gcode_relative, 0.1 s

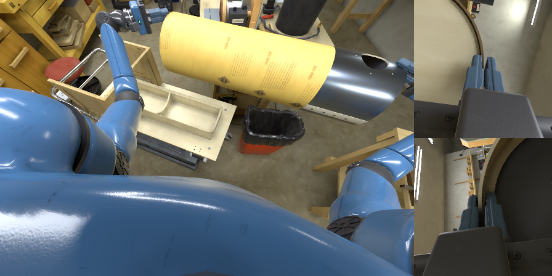R 653 -462 1063, 64 77 -1, -2 1 -100, 11. L 721 372 1065, 60 -80 -2, 2 -2 100, 6. Base. Camera 92 16 1390, 40 12 -91, 28 -96 0

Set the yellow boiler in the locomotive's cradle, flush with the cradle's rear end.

T1 G91 G1 X-8.2 Y0.2 Z-14.9 A0.1 B-0.2 C0.0 S0.0
T2 G91 G1 X-7.1 Y0.5 Z-13.3 A0.0 B0.0 C0.0 S1.4
